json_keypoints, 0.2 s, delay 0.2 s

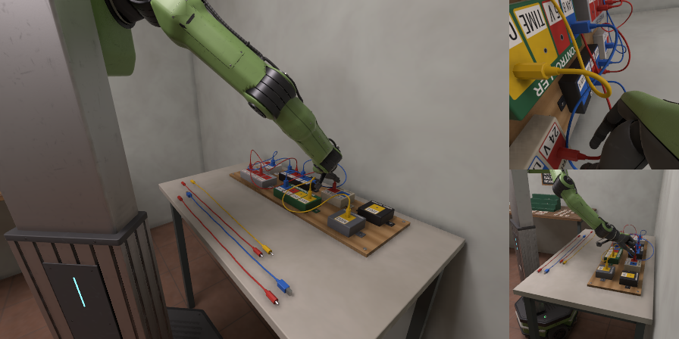R 319 -655 898, 42 -65 -63, 85 53 1, 11, tips 15 28 124, 15 65 125, 7 43 74, -10 40 65. Base. Camera -538 -451 1258, 93 10 -36, 10 -99 -2
{"arm": {"points": [268.4, -576.8, 973.3, 305.7, -663.4, 897.5, 331.8, -647.1, 897.9], "thumb": [14.7, 28.4, 124.1], "index": [15.3, 64.9, 125.1], "middle": [6.5, 43.4, 74.0], "ring": [-10.0, 40.1, 65.5]}, "base": [0.0, 0.0, 0.000]}

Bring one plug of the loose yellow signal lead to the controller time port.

{"arm": {"points": [260.6, -563.6, 1001.9, 298.2, -654.1, 930.7, 322.4, -632.5, 923.8], "thumb": [14.6, 27.0, 124.2], "index": [15.3, 66.1, 125.1], "middle": [6.5, 43.3, 74.4], "ring": [-10.0, 40.2, 65.7]}, "base": [0.1, 0.0, 0.000]}
